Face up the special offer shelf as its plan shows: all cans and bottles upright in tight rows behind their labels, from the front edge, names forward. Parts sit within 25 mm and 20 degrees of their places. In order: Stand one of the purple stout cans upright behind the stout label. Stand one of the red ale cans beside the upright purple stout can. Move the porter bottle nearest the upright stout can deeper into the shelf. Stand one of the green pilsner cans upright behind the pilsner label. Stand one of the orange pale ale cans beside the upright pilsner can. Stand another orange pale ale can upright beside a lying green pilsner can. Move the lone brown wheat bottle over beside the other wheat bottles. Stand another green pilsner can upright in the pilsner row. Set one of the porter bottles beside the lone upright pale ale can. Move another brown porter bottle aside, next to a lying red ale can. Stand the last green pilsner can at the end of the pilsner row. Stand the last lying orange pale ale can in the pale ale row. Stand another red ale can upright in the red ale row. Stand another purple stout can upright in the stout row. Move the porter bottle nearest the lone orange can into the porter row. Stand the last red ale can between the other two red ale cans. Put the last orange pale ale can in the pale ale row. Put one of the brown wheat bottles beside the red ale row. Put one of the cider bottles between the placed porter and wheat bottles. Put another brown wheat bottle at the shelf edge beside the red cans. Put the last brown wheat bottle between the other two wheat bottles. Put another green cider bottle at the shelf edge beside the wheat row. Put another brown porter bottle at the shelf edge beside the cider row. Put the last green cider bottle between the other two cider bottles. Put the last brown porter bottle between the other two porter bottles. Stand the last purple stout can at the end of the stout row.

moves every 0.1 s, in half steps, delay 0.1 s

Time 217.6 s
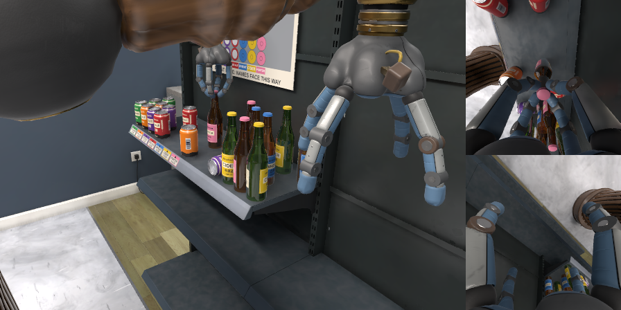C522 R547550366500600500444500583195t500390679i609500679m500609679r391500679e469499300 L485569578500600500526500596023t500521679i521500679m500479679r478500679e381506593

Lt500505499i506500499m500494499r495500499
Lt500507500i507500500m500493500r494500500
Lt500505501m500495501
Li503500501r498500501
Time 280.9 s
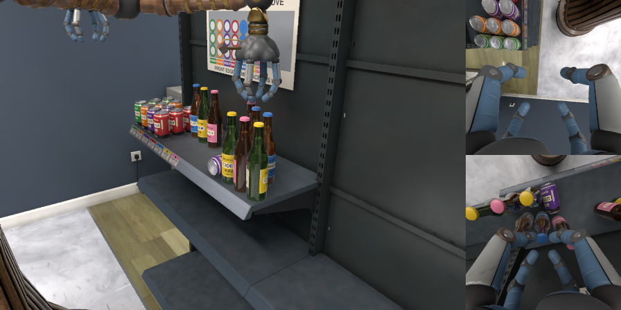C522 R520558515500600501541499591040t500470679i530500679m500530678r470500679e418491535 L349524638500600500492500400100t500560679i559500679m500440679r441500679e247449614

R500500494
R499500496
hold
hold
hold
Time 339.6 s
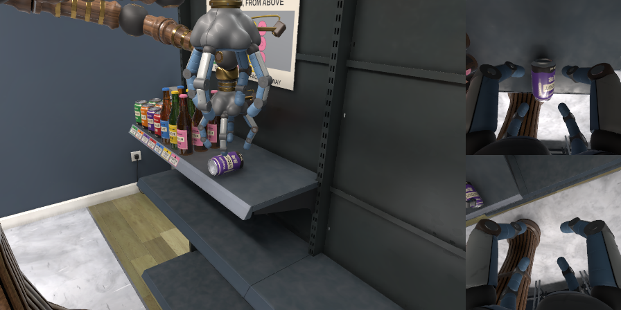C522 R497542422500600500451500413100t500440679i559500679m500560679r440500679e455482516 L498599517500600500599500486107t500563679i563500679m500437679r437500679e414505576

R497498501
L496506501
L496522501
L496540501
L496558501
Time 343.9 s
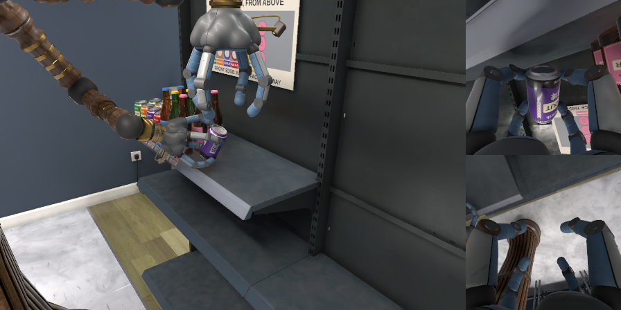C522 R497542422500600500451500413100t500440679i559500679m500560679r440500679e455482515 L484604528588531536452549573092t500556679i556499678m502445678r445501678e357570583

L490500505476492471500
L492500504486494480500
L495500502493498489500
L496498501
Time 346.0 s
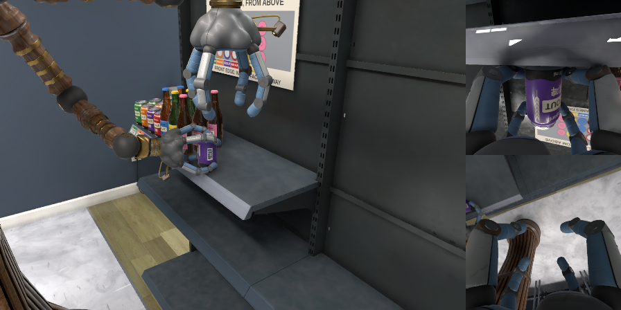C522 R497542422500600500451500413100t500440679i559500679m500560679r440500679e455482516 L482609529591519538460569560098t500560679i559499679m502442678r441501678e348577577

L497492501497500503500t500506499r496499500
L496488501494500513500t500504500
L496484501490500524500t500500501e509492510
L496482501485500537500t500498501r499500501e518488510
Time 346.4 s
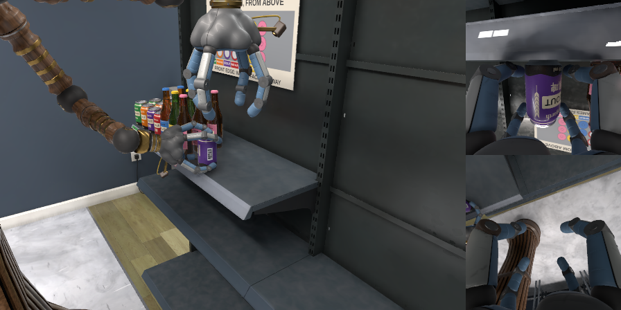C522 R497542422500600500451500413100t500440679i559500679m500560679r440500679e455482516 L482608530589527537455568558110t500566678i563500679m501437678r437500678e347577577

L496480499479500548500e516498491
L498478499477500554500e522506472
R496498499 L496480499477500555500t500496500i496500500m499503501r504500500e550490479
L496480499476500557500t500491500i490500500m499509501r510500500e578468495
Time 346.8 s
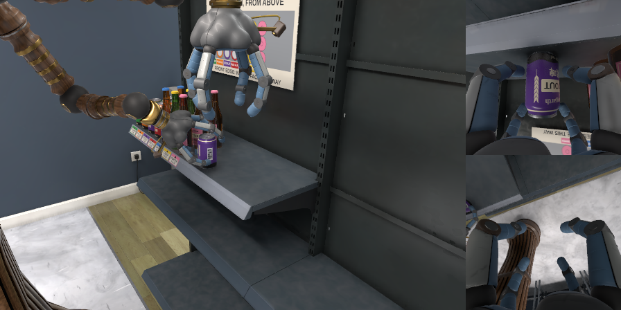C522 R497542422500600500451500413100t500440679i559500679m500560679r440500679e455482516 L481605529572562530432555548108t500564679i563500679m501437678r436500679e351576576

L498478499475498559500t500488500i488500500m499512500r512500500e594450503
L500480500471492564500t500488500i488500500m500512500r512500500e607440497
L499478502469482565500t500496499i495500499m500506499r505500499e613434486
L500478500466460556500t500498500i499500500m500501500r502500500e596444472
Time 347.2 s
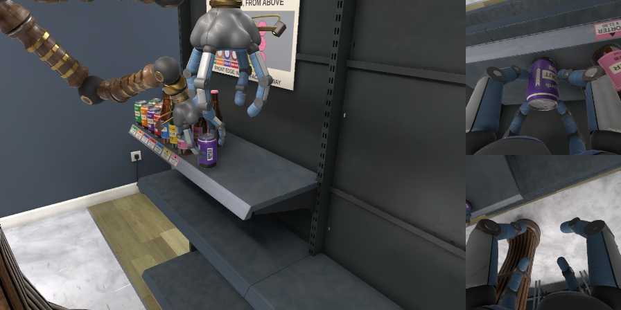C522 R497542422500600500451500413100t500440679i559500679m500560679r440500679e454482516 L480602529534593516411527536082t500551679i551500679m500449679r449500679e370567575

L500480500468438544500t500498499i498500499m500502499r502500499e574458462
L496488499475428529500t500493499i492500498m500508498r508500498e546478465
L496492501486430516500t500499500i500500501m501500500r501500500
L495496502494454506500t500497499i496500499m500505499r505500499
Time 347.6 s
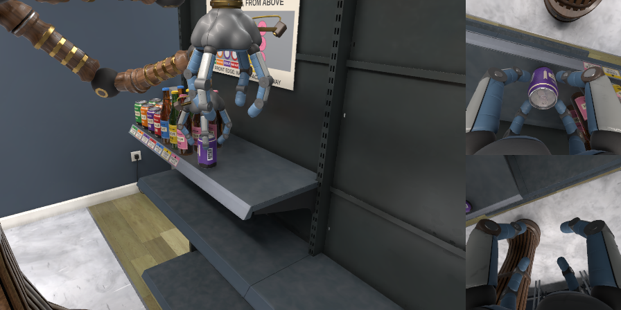C522 R497542422500600500451500413100t500440679i559500679m500560679r440500679e455482516 L479599528502600501401502487074t500547678i546500678m500454678r454500678e385559568

L497498503498482499500t500502501i502500501m500498501r498500501
L497500503501496498500
hold
hold
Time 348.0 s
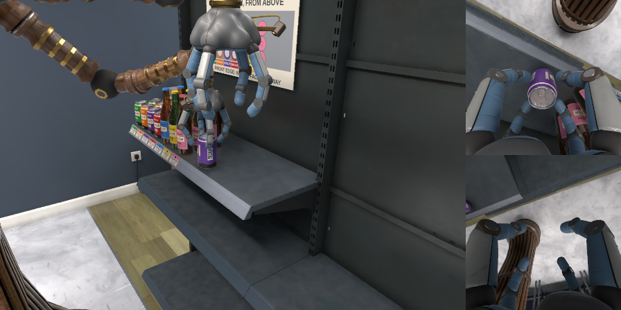C522 R497542422500600500451500413100t500440679i559500679m500560679r440500679e454482516 L479599528500600500404500473077t500548679i547500678m500452679r453500678e386559565

hold
L501498504500500500500t500496500i497500500m500504500r503500500
L504498508t500493498i492500498m500508498r508500498
Lt500498500i499500500m500501500r501500500
L499498502t500496501i496500501m500504501r503500501
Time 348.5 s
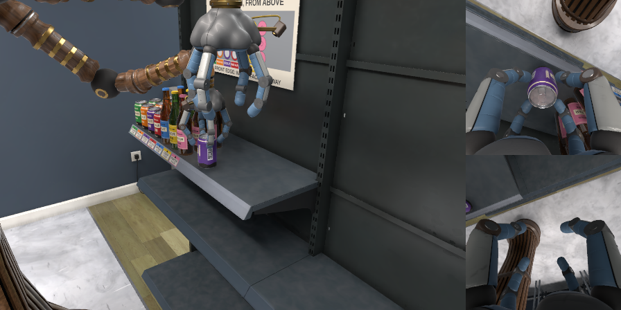C522 R497542422500600500451500413100t500440679i559500679m500560679r440500679e455482516 L480599529500600500404500473070t500545679i545500678m500455678r455500678e386559566

Lt500497501r502500501
Lt500495500i496500500m500504500
Lt500499500i499500500m500506500r505500500
Lm500501499r505500500
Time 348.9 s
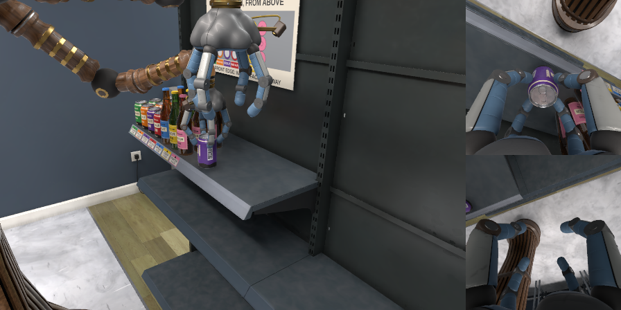C522 R497542422500600500451500413100t500440679i559500679m500560679r440500679e455482516 L480599529500600500404500473064t500542679i543500679m500458679r458500679e386559566

Lt500496499i496500499m500504499r503500499
Lt500484494i479500492m500520492r518500493
Lt500474488i464500482m500535483r533500483
L496496501t500469484i457500476m500542476r540500477
L496482501
L497464501
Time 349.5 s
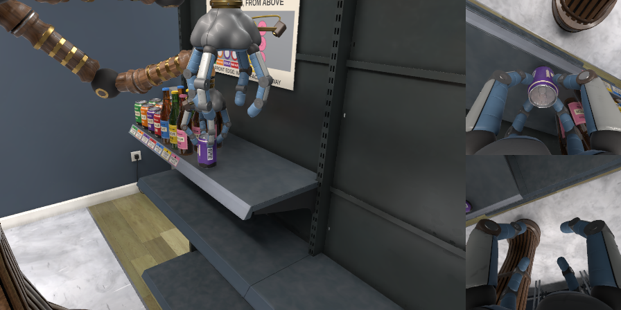C522 R497542422500600500451500413100t500440679i559500679m500560679r440500679e455482516 L480599529500600500404500473059t500539678i540499678m500461678r462500678e386559566

L497434501e528458531
L496406501e539432552
L497384503e544416555
L497372503e547398561
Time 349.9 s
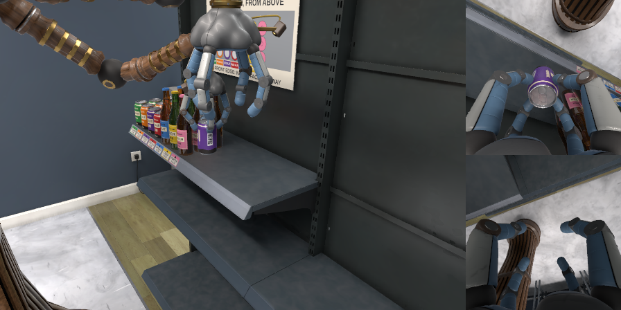C522 R497542422500600500451500413100t500440679i559500679m500560679r440500679e455482516 L480583529501600500404501473059t500539678i540499678m500461678r462500678e391551572

L494362511499498502500e546378569
L490358522499494502500e537368572
L485364537497490501500e520376570
L479378554497486501500e502390568
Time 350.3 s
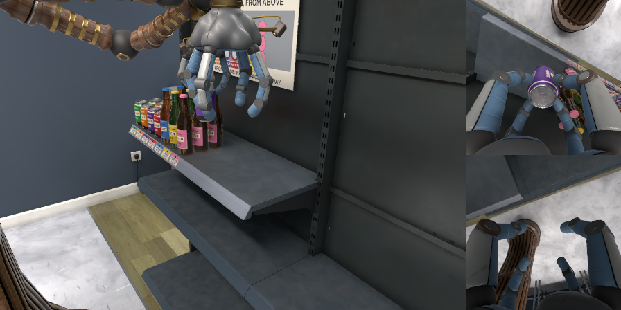C522 R497542422500600500451500413100t500440679i559500679m500560679r440500679e455482516 L479554532501600501405501470059t500539678i540499678m500461678r462500678e400527586

L473408573497482501500e480402576
L469438589497478501500e460406586
L463466606499474502500e438408595
L458484621499470502500e420406597
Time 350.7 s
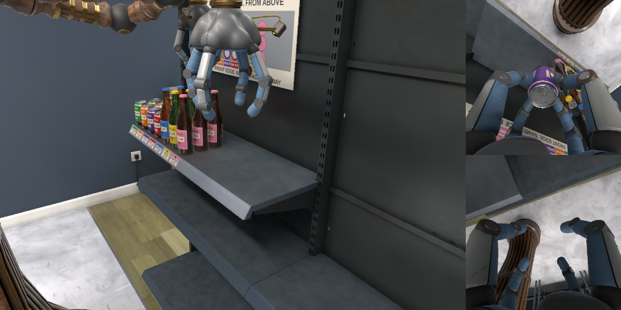C522 R497542422500600500451500413100t500440679i559500679m500560679r440500679e455482516 L474537549501600500410501456059t500539678i540499678m500461678r462500678e395505603

L457492631497466501500e409394591
L455494637498464499500e406424577
L452494638500464500500e408442564
L453496636499464502500e410458552
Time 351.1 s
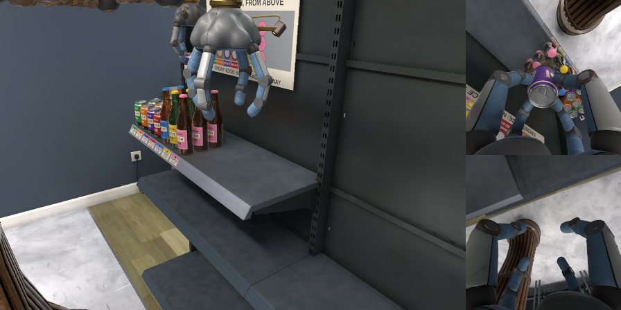C522 R497542422500600500451500413100t500440679i559500679m500560679r440500679e455482515 L465537578500600500424500435059t500539678i540499678m500461678r462500678e376485623

L456494635500464500500e421480540
L456496633500464500500e429502533
L458498627500466500500e436506525
L458502621500468500500e446504522
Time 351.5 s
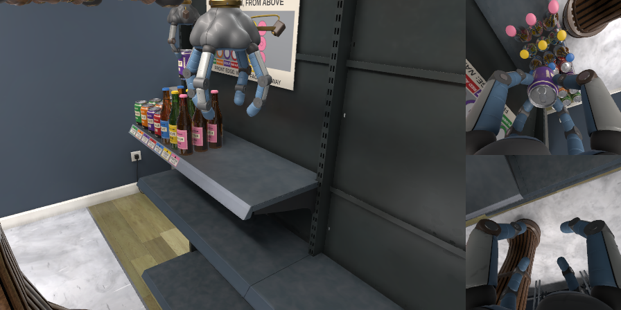C522 R497542422500600500451500413100t500440679i559500679m500560679r440500679e455482515 L455536608500600499446500416059t500539678i540499678m500460678r462500678e356480634

L463516606502472501500i459502477m501542476e459506513
L469530589502476501500e471514509
L476548570502480501500e479526505
L481566555502484501500e482540502
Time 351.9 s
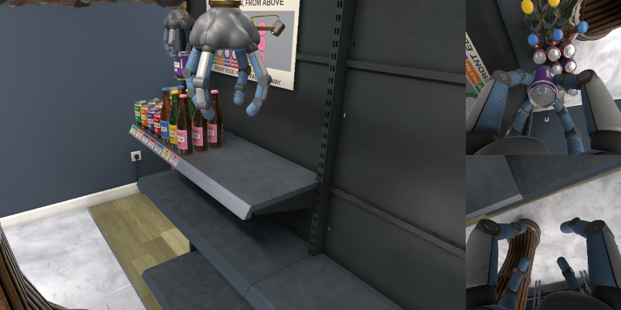C522 R497542422500600500451500413100t500440679i559500679m500560679r440500679e455482515 L448542632500600499464499407059t500539678i540500678m500461678r462500678e344482638

L487584538503490499500e492548499
L491598520503494499500e501552496
L494604506
L498604499
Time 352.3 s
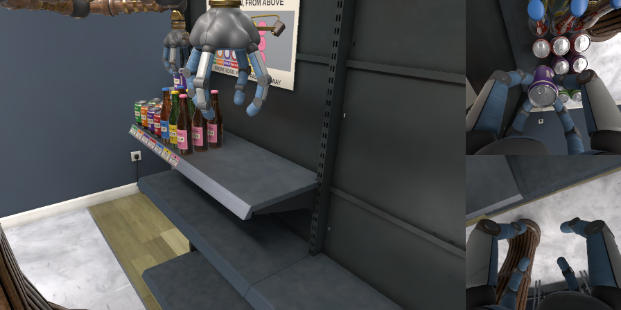C522 R497542422500600500451500413100t500440679i559500679m500560679r440500679e455482515 L445563640500600499471499404059t500539678i540500678m501461678r462500678e340492638

L499602496
L500600494
L498590493
L498576493
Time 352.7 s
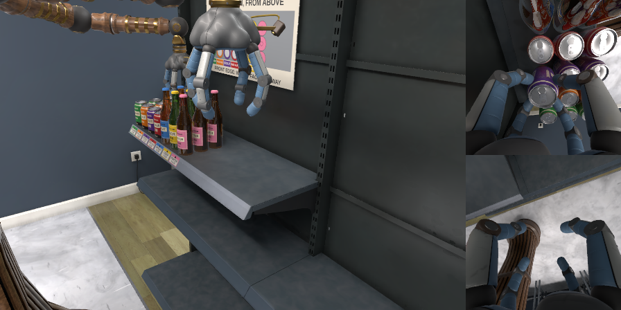C522 R497542422500600500451500413100t500440679i559500679m500560679r440500679e455482516 L445587640500600499471499404059t500539678i540500678m501461678r462500678e340506636

L500556494
L499538496
L499518496
L499506497t500475488i464501482m501536481r534500482
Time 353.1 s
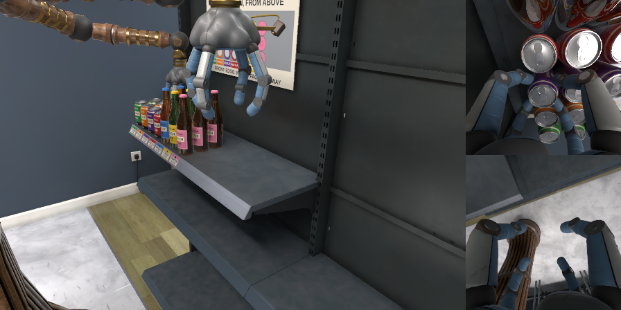C522 R497542422500600500451500413100t500440679i559500679m500560679r440500679e455482516 L445599640500600500471500404059t500539678i540500678m501461678r462500678e341514633

L499500496t500489496i484500494m500516494r515500494
Lt500501500i500500501m500500501r500500501
Lt500501500i501500500m500499500r499500500
Lt500501500i501500500m500499500r499500500
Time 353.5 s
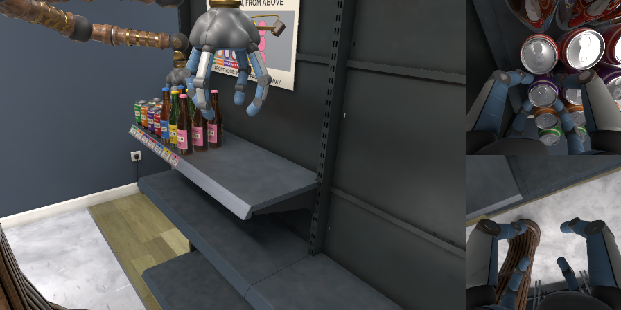C522 R497542422500600500451500413100t500440679i559500679m500560679r440500679e455482515 L445599640500600500471500404062t500541679i542500679m500459679r460500679e341515633

Lt500501499i501500499m500499499r499500499
Lt500503499i503500499m500498499r498500499
L499498497m500497499r498500499
Li501500500m500498500
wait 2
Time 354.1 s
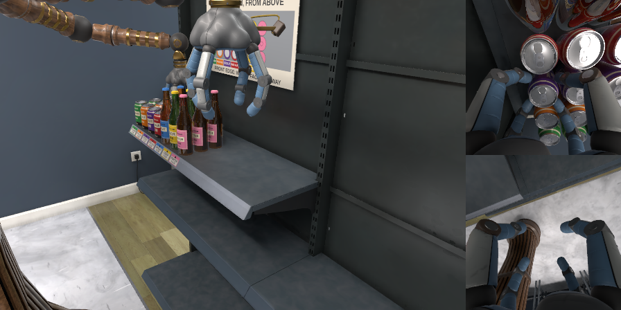C522 R497542422500600500451500413100t500440679i559500679m500560679r440500679e455482515 L445599640500600500471500404070t500544678i545500679m500455679r458500678e341515633

Lr498500501
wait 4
L498498495e511494499
L498498493
hold
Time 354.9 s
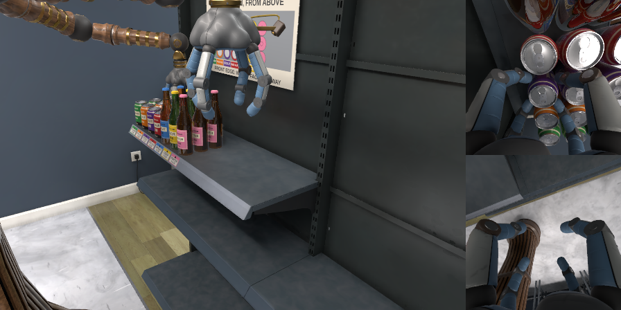C522 R497542422500600500451500413100t500440679i559500679m500560679r440500679e455482515 L445599639500600500471500404070t500544678i545500679m500455679r457500678e341514633

L499498497
hold
L499496497
L499484497
L499468497t500502500i502500500m500498500r496500500
L497438497t500508500i508500500m500492500r491500500
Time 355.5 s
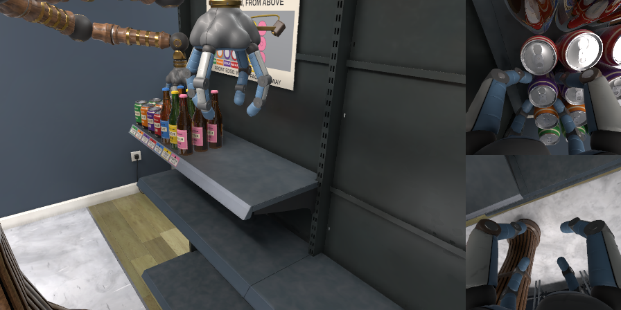C522 R497542422500600500451500413100t500440679i559500679m500560679r440500679e455482515 L445598639500600500471500404070t500544678i544500679m500455679r456500678e341514633

L492406497t500513501i514500500m500486500r486500500e500454513
L478380497t500517500i517500500m500483500r483500500e487438519
L461364495t500513500i514500500m500487500r487500500e474434521
L440360496i508500500e455436520
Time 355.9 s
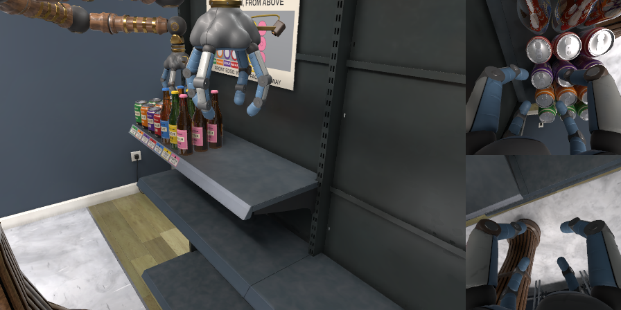C522 R497542422500600500451500413100t500440679i559500679m500560679r440500679e455482516 L443579639501600500471501404095t500557679i557500679m500443679r443500679e337504637

L418362497e437440518
L396380496e419450514
L377406496e402462508
L364440495e386476501
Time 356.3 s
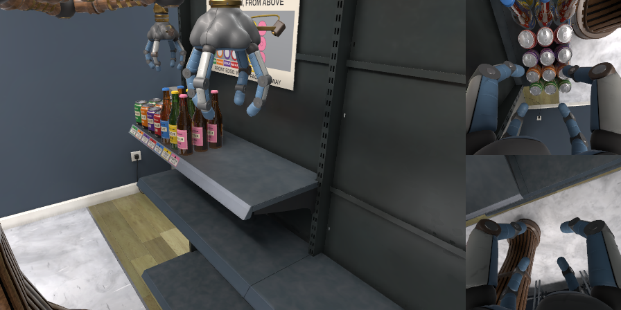C522 R497542422500600500451500413100t500440679i559500679m500560679r440500679e455482515 L426550639501600501471501404109t500565678i564500679m500436679r436500678e320491641

L358470495
L356488495
L358496493e376508472
L361500492e371470464
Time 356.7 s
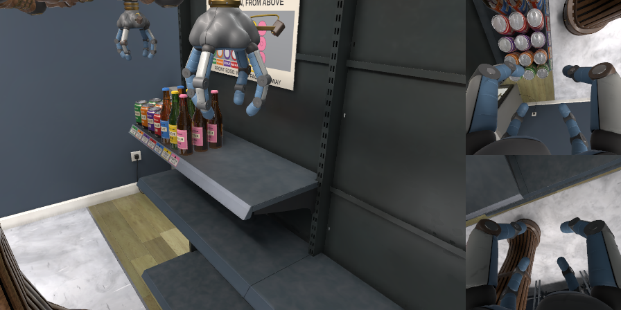C522 R497542422500600500451500413100t500440679i559500679m500560679r440500679e455482515 L395542638502600501471502404109t500565678i564500679m500436679r436500678e291489639

L363500493e376462455
L377498494e392486452
L396498494e416502454
L421500496e439504462
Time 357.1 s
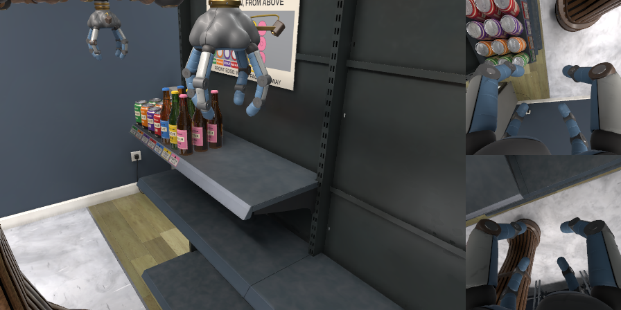C522 R497542422500600500451500413100t500440679i559500679m500560679r440500679e455482515 L366542637501600501471501404109t500565678i564500679m500436679r436500678e262485628

L442500497
L463502496
L482498496
L493498495
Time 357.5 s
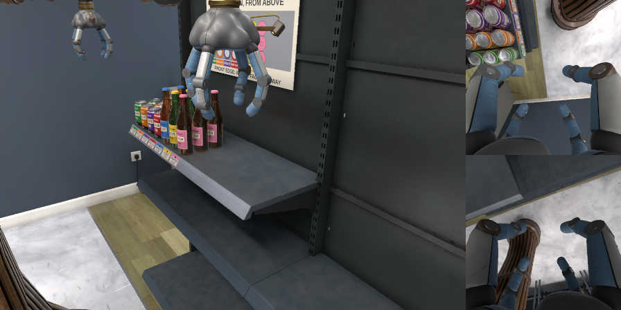C522 R497542422500600500451500413100t500440679i559500679m500560679r440500679e455482515 L352542637501600500471500404109t500565678i564500679m500436679r436500678e249486620

L497498497
hold
hold
hold
hold
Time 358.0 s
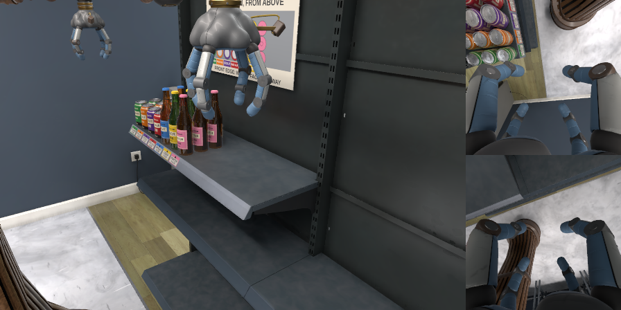C522 R497542422500600500451500413100t500440679i559500679m500560679r440500679e455482515 L351542637500600500471500404109t500565678i564500679m500436679r436500678e249486620

L499498496
L500498494
hold
hold
hold
